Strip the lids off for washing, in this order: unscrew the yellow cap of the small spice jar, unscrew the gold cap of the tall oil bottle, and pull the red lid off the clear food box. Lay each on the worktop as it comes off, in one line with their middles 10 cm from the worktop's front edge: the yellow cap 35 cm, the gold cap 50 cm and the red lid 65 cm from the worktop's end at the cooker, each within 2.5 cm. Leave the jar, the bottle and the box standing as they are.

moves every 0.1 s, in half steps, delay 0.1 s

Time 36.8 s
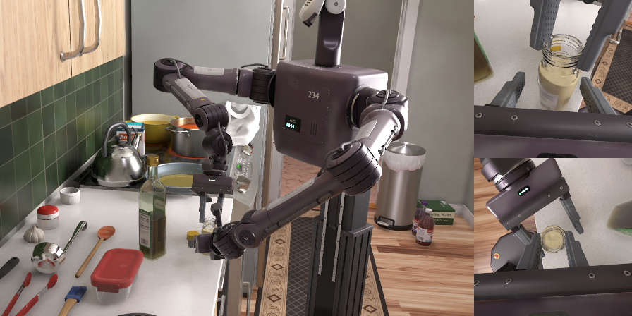C517 R490654587495593463401500514032e453566669 L488670591469543585594501534078e568587519

hold
hold
L503496497
L507492490
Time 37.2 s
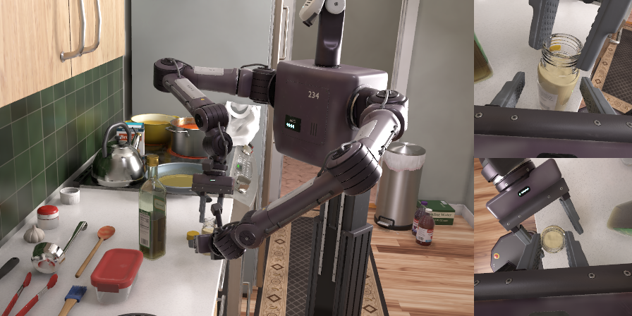C517 R490654587495593463401500514032e453566669 L488670591470543585594501534078e568587519

L512486475
L519478458
R499498502 L523474449e525472483
R495496506 L525474450e525472485
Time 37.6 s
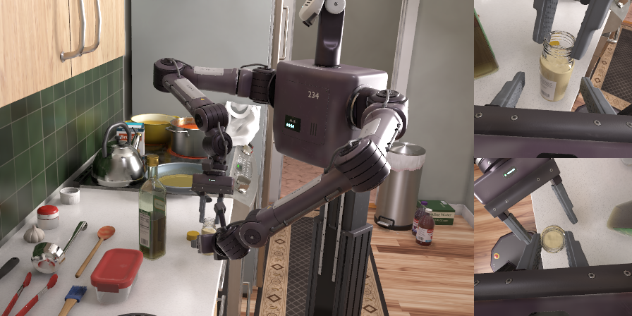C517 R490654587495593463401500514032e453566669 L490666584469543585594501534078e572584517

R476494518500504500500 L520478461e523480489
R452490533500508500500 L514486475e511490494
R432488548500512500500 L507492490
R417486556500514500500
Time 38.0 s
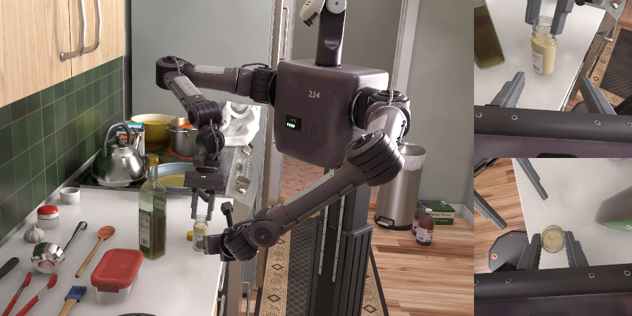C517 R482652591493593464402500518032e453565677 L494663576469543585594501534078e577579514

R411484560500514500500
R411484560499514502500
R411486558501514503500
R411486558502514501500
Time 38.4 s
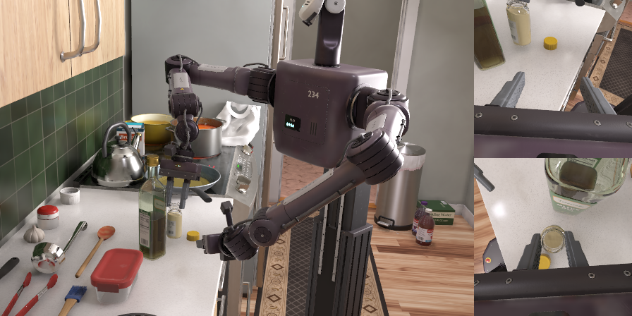C517 R462650604489593464404500529032e459566698 L494662577469543585594501534078e577579514

R412484556500514500500
R410484556500514500500
R410488556499514502500
R409494550499512502500
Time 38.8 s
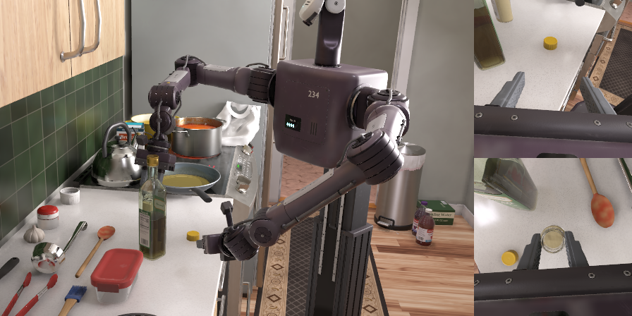C517 R442647617486593466408500539032e465568711 L494662577469543585594501534078e577579514

R406498547502512501500
R405502544502512501500
R406504542499512502500e492492490 Le496502500
R406502542499512502500
